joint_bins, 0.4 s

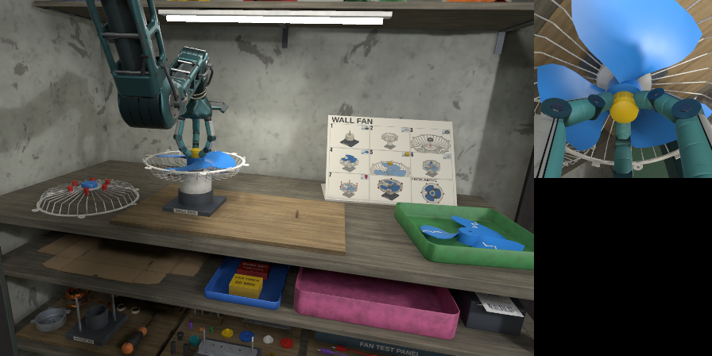R joints -52 21 94 10 -76 167, 358 386 173, -1 0 -100, -41 -91 0, 23, tips 0 -20 151, 18 10 152, -16 9 151. Torso joints 835. Base. Camera 13 -514 370, 53 81 -27, 84 -54 5

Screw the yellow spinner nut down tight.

128 128 128 127 128 128 0 128 110 140 149 141 148 108 140 148 128 128 128 128
